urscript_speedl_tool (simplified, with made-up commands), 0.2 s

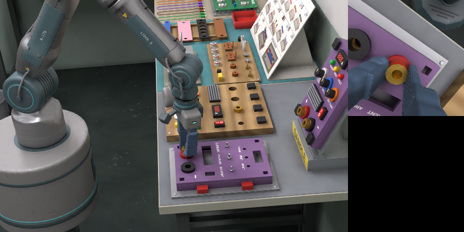R -35 968 1341, -6 100 6, -33 -8 94, 25. Base. Camera 1827, -4 54 84, 100 7 0

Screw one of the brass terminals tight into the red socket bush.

speedl(in_tool([-0.024, -0.012, -0.002, -0.10, -0.20, 2.09]), a=5)
rq_move(215)
set_base([0.000, 0.000, 0.00])
